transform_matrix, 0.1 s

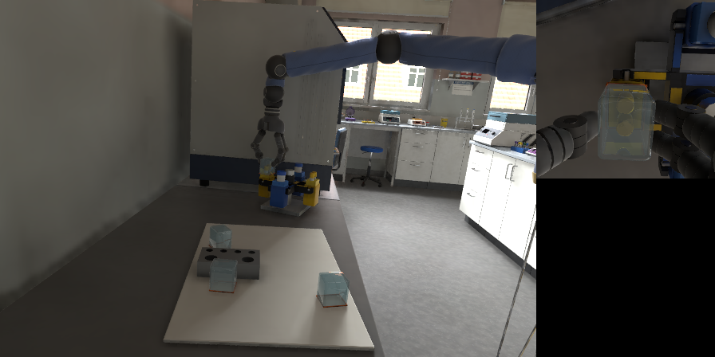R 844 -690 182, 1 0 -100, -88 48 -1, 40, tips 0 -32 176, 15 31 178, -15 31 178. Base. Camera 934 781 463, -6 -97 -24, -100 5 7
matrix: -0.482 -0.876 0.013 0.844 -0.876 0.482 -0.001 -0.690 -0.006 -0.012 -1.000 0.182; gripper: 0.040; thumb: 0.000 -0.032 0.176; index: 0.015 0.031 0.178; middle: -0.015 0.031 0.178
base: 0.000 0.000 0.000

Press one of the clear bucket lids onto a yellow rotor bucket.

matrix: -0.482 -0.876 0.012 0.844 -0.876 0.482 -0.001 -0.690 -0.005 -0.011 -1.000 0.176; gripper: 0.026; thumb: 0.000 -0.008 0.167; index: 0.015 0.011 0.172; middle: -0.015 0.012 0.172
